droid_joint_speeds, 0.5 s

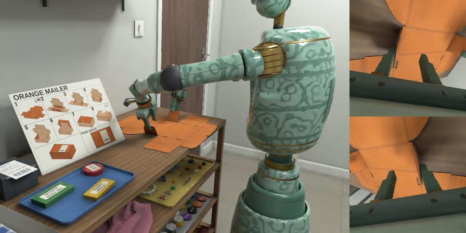R joints 65 27 -60 68 109 -88 55, 574 -123 60, 0 49 -87, 1 -87 -49, 49. L joints 85 31 -99 69 130 -63 44, 575 119 64, 1 -50 -86, 0 -86 50, 49. Torso joints 307. Base. Camera -98 1323 535, 40 -87 -30, -90 -43 3

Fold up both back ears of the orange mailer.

[0.08, -0.33, -0.18, -0.18, -0.25, 0.03, 0.23, 0.59, 0.06, -0.37, -0.20, -0.15, -0.15, 0.09, 0.28, 0.59, -0.002, 0.000, 0.000, 0.000]
